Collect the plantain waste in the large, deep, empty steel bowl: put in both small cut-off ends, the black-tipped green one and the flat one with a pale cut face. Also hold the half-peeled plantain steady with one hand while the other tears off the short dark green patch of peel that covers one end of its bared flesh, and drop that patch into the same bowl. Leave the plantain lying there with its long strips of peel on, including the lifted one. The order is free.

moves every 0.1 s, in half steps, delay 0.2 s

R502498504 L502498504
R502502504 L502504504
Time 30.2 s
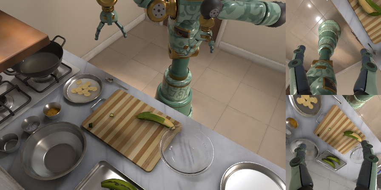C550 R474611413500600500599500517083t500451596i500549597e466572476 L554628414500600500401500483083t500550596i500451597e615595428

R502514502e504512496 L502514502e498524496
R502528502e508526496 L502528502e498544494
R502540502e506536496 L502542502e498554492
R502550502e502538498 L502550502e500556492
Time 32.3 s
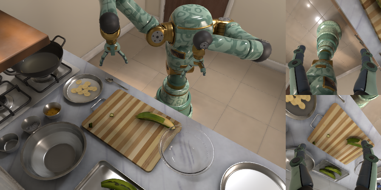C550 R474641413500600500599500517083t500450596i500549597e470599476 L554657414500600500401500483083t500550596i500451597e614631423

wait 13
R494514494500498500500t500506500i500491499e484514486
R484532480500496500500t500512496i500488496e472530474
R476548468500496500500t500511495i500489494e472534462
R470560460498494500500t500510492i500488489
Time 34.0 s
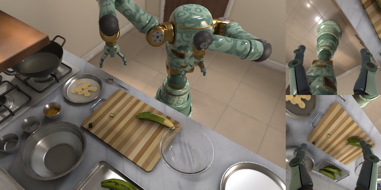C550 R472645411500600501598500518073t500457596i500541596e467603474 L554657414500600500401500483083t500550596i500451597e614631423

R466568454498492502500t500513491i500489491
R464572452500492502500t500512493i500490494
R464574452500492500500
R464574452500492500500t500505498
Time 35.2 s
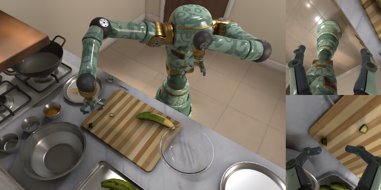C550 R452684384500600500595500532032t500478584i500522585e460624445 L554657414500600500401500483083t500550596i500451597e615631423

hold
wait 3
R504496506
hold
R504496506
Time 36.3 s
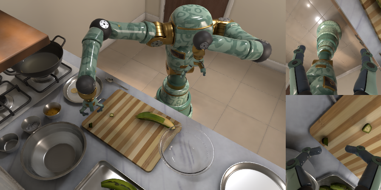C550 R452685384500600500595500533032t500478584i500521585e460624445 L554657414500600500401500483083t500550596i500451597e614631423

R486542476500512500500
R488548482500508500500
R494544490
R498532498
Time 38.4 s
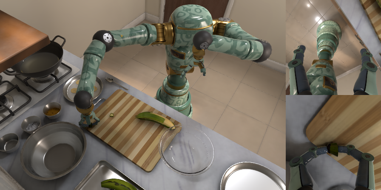C550 R448698378500600500597500525011t500487585i500509586e463631435 L554657414500600500401500483083t500550596i500451597e614631423

hold
Ri500496499
hold
hold
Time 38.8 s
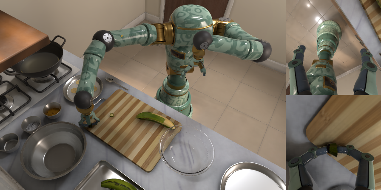C550 R448698378500600500597500525011t500487584i500508585e463631435 L554657414500600500401500483083t500550596i500451597e614631423

R504476506
R506454508
R510436512
R512424518498498502500
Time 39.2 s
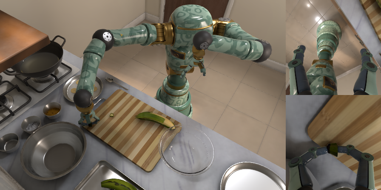C550 R449694378500600500597500525011t500487584i500508585e463629437 L554657414500600500401500483083t500550596i500451597e614631423

R512432516494488510500
R508448512492480518500
R502456502490476522500
R494462492490474522500
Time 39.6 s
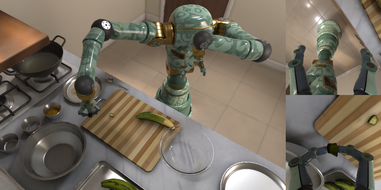C550 R451680380493600496594508533011t500487584i500508585e462622444 L554657414500600500401500483083t500550596i500451597e615631423

R486472484490474522500
R482480476488474522500
R478486474488474522500
R476490472488476524500
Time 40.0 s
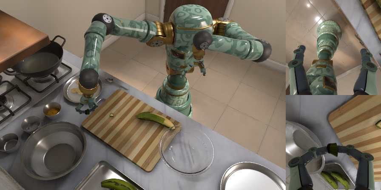C550 R447674376479597486583526549011t500487584i500508585e463618445 L554657414500600500401500483083t500550596i500451597e614631423

R476492472488476524500
R476494472488474522500t500502499i500495497
R474496472488474522500
R474498472490476522500
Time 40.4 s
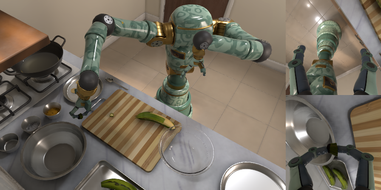C550 R441673369467590472567543560011t500487584i500508585e464619443 L554657414500600500401500483083t500550596i500451597e614631423

R476498472490476522500
R476498472488474522500
R474500472488474522500
R474502472488474522500
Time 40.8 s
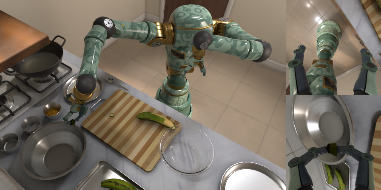C550 R435673362459581459546558567010t500487584i500508584e464621441 L554657414500600500401500483083t500550596i500451597e614631423

R476508474488474522500
R476514474490476522500
R474528470492482516500
R472540466494488510500
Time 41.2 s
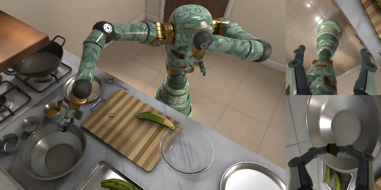C550 R429675355456570445523569569010t500487584i500508584e463625438 L554657414500600500401500483083t500550596i500451597e614631423

R476548472
R484550480
R492542488
R496530494
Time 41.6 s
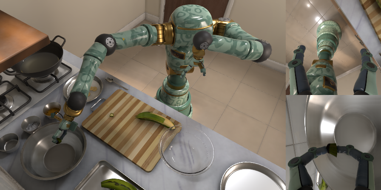C550 R423685348456567441516571568010t500486584i500508584e466635430 L554658414500600500401500483083t500550596i500451597e614631423

R500514500
R502504504
hold
hold
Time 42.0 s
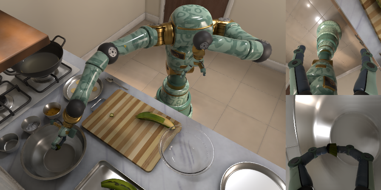C550 R422690347456567440516571568010t500486584i500508584e467640427 L554657414500600500401500483083t500550596i500451597e615631423

hold
hold
R506496506
R506494506
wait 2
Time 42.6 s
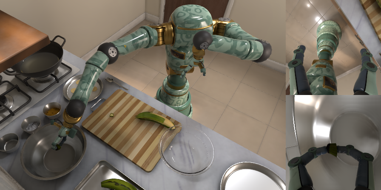C550 R423690347456567440516571568010t500486584i500508584e467640427 L554657414500600500401500483083t500550596i500451597e614631423

hold
Rt500502499i500498499
Rt500501500i500499500
Rt500498500i500502500
Rt500495500i500504500
Rt500490499i500512499
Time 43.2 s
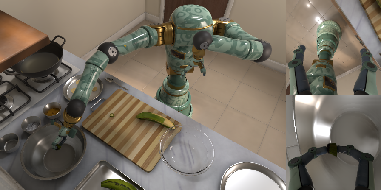C550 R423690347456567440516571568011t500486585i500509585e467640427 L554657414500600500401500483083t500550596i500451597e614631423

Rt500493501i500511500
Rt500497500
Rt500501500
hold
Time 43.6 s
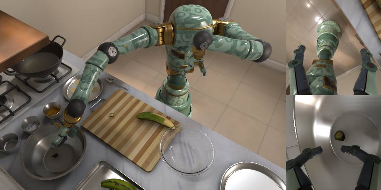C550 R423690347456567440516571568030t500478585i500519585e467640427 L554657414500600500401500483083t500550596i500451597e614631423

hold
hold
hold
R506486508
R510466514
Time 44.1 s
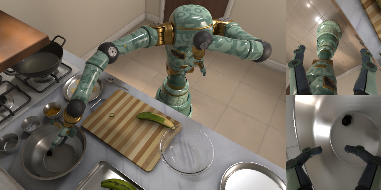C550 R423690347456567440516571568031t500479584i500521585e467640427 L554657414500600500401500483083t500550596i500451597e614631423

R520446524
R534432538e480438546
R538438546504494502500
R534458540512480504500
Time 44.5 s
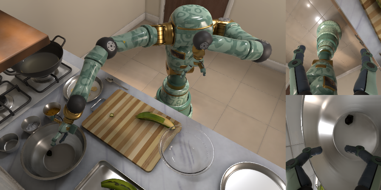C550 R425681350456567440516571568031t500479584i500521585e464629434 L554657414500600500401500483083t500550596i500451597e615631423

R530476534516472504500
R530484532518468504500
R532490534518468504500
R532494534520468504500
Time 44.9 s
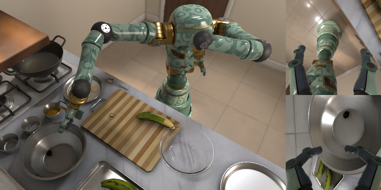C550 R432674358463571441503565576031t500479584i500521585e460625445 L554658414500600500401500483083t500550596i500451597e614631423

R532498534520468504500
R532500534518468504500
R532500532518468502500
R532500532520468502500
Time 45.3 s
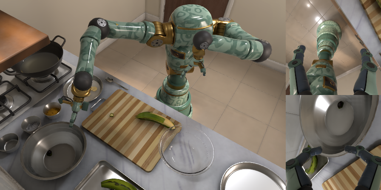C550 R439673364475579444482553583031t500479584i500521585e457626451 L554657414500600500401500483083t500550596i500451597e615631423

R532500534520468504500
R532500534518468504500
R532500534518468504500
R532502532520468504500
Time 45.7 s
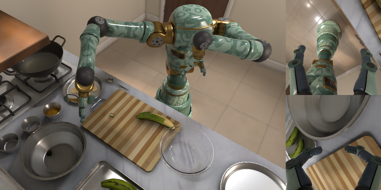C550 R446674370486586451461540583031t500479584i500521585e455627455 L554657414500600500401500483083t500550596i500451597e615631423

R532502532520468504500
R532500532518468504500
R532500534518468504500
R530502534518468504500
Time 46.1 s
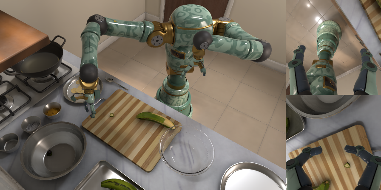C550 R453675377494592462441527576031t500479584i500521585e455626456 L554657414500600500401500483083t500550596i500451597e615631423

R532504532520468504500
R532506532520468504500
R530510532518470504500
R528514530518468504500
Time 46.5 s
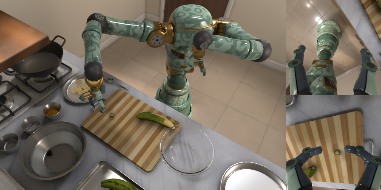C550 R460676383499597475423515562031t500479584i500521585e455625457 L554657414500600500401500483083t500550596i500451597e615631423

R528518528518468504500
R526522526518468504500
R524524524518470504500
R520526522518474504500
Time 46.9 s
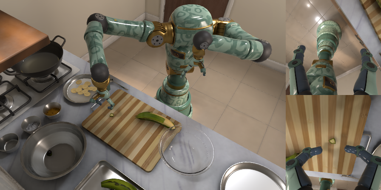C550 R466680389501599489410506544031t500479584i500521585e455626455 L554657414500600500401500483083t500550596i500451597e614631423

R514518516512480502500
R506506508
R502500504
R502498504500500500500
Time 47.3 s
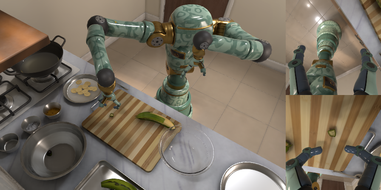C550 R469685392500600500404500527031t500479584i500521585e456626453 L554658414500600500401500483083t500550596i500451597e614631423

hold
hold
R500498502
R498498502
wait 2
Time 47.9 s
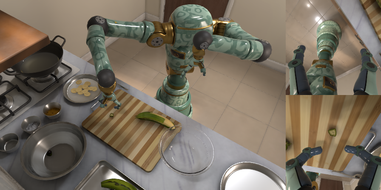C550 R469685392500600500404500527031t500479584i500521585e456626453 L554657414500600500401500483083t500550596i500451597e614631423

hold
R502516502500494500500
R502536500500486500500
R502548500500482500500
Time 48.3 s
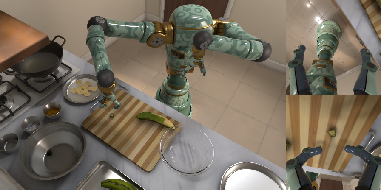C550 R469686392500600500403500526031t500479584i500521585e456627452 L554657414500600500401500483083t500550596i500451597e614631423

R502550500500480502500
R502540500498482502500
R502530502498488500500
R502516504500494500500
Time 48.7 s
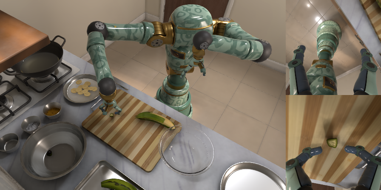C550 R469697391500600500401500512031t500479584i500521585e456631449 L554658414500600500401500483083t500550596i500451597e614631423

hold
hold
hold
Rt500506500i500495500
hold
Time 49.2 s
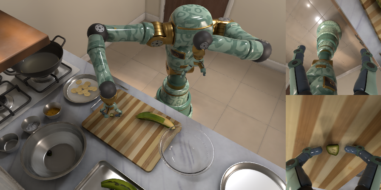C550 R469699391500600500400500509031t500479584i500521585e456632449 L554657414500600500401500483083t500550596i500451597e614631423

Ri500495500
Ri500495500
Rt500501500i500495500
Rt500502500i500495500
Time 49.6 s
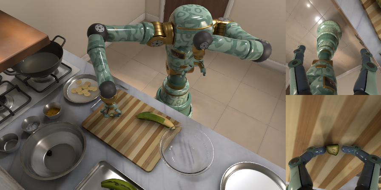C550 R469699391500600500400500509019t500485584i500515585e456632449 L554657414500600500401500483083t500550596i500451597e614631423

Rt500503500i500495500
Rt500504500i500495500
Rt500500499i500498499
Rt500501498i500496497
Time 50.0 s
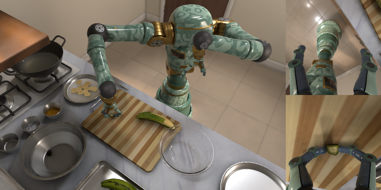C550 R469699391500600500400500509014t500487585i500511585e456632449 L554657414500600500401500483083t500550596i500451597e614631423

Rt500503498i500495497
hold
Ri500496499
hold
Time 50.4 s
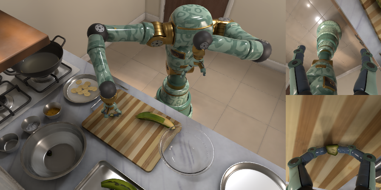C550 R469699391500600500400500509013t500486584i500510584e456632449 L554657414500600500401500483083t500550596i500451597e614631423

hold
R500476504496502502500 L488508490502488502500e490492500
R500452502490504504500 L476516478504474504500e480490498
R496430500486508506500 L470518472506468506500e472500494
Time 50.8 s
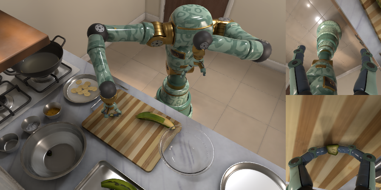C550 R469697391499600499401499510013t500487584i500511585e455632450 L553658413500600501402500480083t500550596i500451597e614630423

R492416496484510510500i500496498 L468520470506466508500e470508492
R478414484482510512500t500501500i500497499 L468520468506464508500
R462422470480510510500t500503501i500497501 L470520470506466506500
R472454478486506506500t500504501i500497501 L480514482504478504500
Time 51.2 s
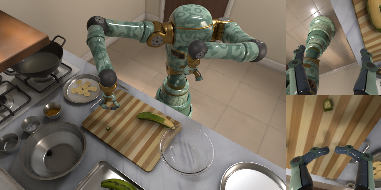C550 R466681389492599487402494517006t500489583i500506583e456625455 L546663406494600505410497456083t500550596i500451597e608631422

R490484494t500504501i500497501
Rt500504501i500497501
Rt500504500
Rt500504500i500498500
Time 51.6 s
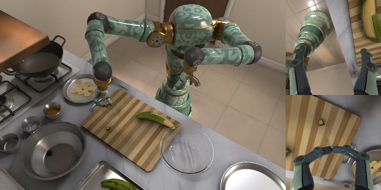C550 R462675385489598482402493520000t500494585i500503585e456623455 L543665404492599506415496447083t500550596i500451597e606632421

R502502500502498500500t500501499i500499499
R508512488508492496500t500495500i500505500
R514526476516484492500t500488500i500513500
R518534468520480490500t500485500i500516499
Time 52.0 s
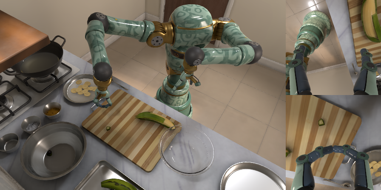C550 R463677384491598484402493517000t500494585i500504586e457624453 L543665404492599506415496447083t500550596i500451597e606632421

R518536466520480492500i500513499
R516530472516484492500
R514520480510488494500
R508508492
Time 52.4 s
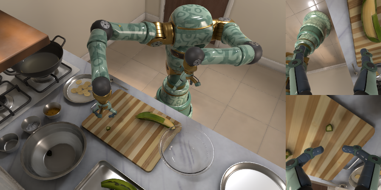C550 R466684377499600498400499503029t500480585i500519585e463625439 L543665404492599506415496447083t500550596i500451597e606632421

R502500502502498500500t500500499
hold
R502498504500500500500
R502504504
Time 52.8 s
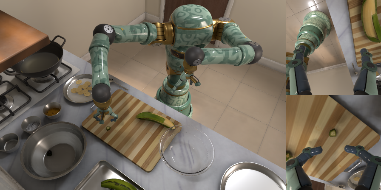C550 R467686375500600500400500500031t500479584i500521585e464625437 L543665404492599506415496447083t500550596i500451597e606632421

R502520504
R502536504500502500500
R502546504500504500500
R502546504
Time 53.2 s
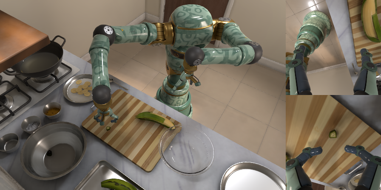C550 R467690375500600500400500500031t500479584i500521585e464626436 L543665404492599506415496447083t500550596i500451597e606632421

R502538504498502500500
R502526504
R502512504
hold
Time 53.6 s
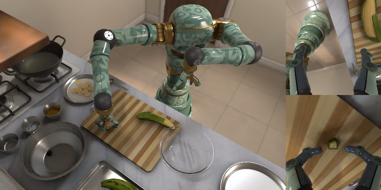C550 R467699375500600500400500502031t500479584i500521585e465629434 L543665404492599506415496447083t500550596i500451597e606632421

hold
Rt500502500i500498500
Rt500505500i500495500
Ri500495500
Ri500495500
Rt500502500i500495500
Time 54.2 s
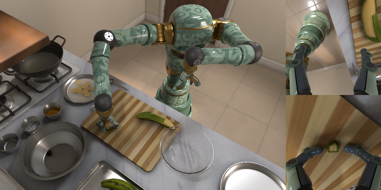C550 R467699375500600500400500502025t500482584i500518585e465630434 L543665404492599506415496447083t500550596i500451597e606632421

Ri500495500
Rt500502500i500495500
Rt500503500i500495500
Rt500504500i500495500
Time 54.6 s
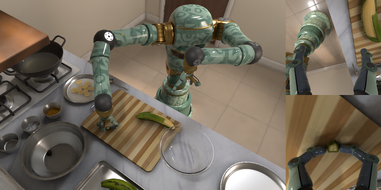C550 R467699375500600500400500502017t500485584i500512585e465630434 L543665404492599506415496447083t500550596i500451597e606632421

Rt500499500i500499499
Rt500501499i500496497
hold
Rt500503499
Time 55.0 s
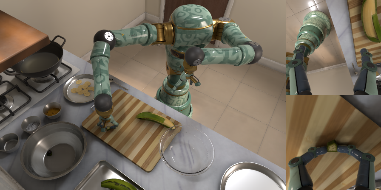C550 R467699375500600500400500502013t500486584i500510585e465630434 L543665404492599506415496447083t500550596i500451597e606632421

Ri500496499
hold
hold
R502484504496504502500
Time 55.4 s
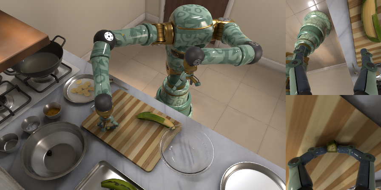C550 R467699375500600500400500502013t500486584i500510585e465630434 L543665404492599506415496447083t500550596i500451597e606632421

R502462504492506504500
R502434504486510508500
R498414504480514510500
R482410494478516512500 L494504494502490502500
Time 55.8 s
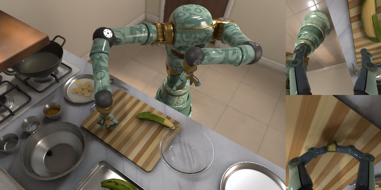C550 R467692375497600494400497507012t500486584i500509585e463626438 L543665404492599506415496447083t500550596i500451597e606632421

R458416482476516512500 L480514482504478504500
R436438470476516512500 L470520472504470504500
R420464462476518512500 L468520470504466504500
R412484458476518512500 L468520468506464504500
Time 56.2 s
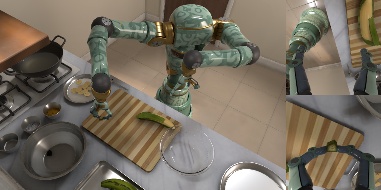C550 R458675371487597478402491520012t500486584i500509585e462621443 L539667400489599507423496436083t500550596i500451597e602634421

R410496458476516514500 L468522468506464504500
R416514460478514512500 L466522470504464506500
R424532460480512510500 L468520470504464506500
R444546468486508508500 L468520468506464506500
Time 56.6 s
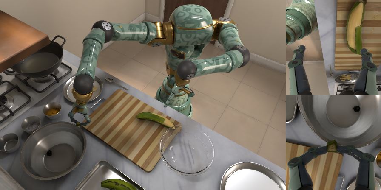C550 R438675361475590464407487533012t500486584i500509585e463625438 L531672393484598508443497418083t500550596i500451597e593637420

R466554480494504504500 L468520468506464504500
R482550488 L470518474504468504500
R494540496 L476516480502474504500
R500522500 L488510490502484504500
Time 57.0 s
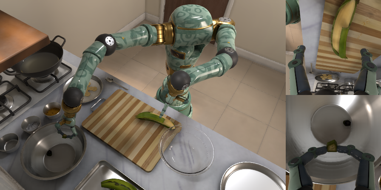C550 R428686355470587460409486538012t500486584i500509585e466635430 L523677385478597507467500406083t500550596i500451597e583640422

R502506504 L496502500
L502498504500498500500
hold
hold
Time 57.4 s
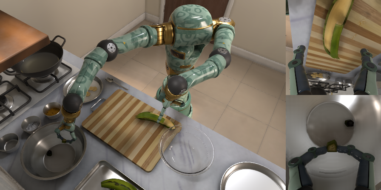C550 R428689354470587460409486538012t500486584i500509585e467637428 L521678383477597507474500403083t500550596i500451597e579641423

hold
hold
R506496506 L504496508
hold
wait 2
